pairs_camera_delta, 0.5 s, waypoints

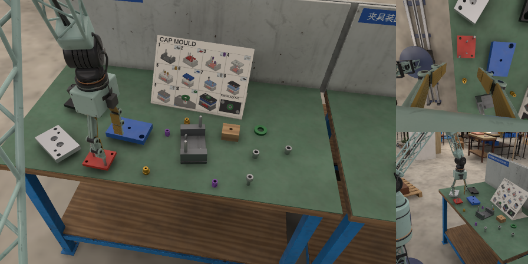R -298 30 1058, -1 71 71, 34 -66 67, 104. Base. Camera 943, 2 -70 -71

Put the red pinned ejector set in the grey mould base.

position x=-67 y=+0 z=+47 rotation rx=+0.5 ry=-5.6 rz=-4.3 | base forward=+0 left=+0 turn_left=+0.0
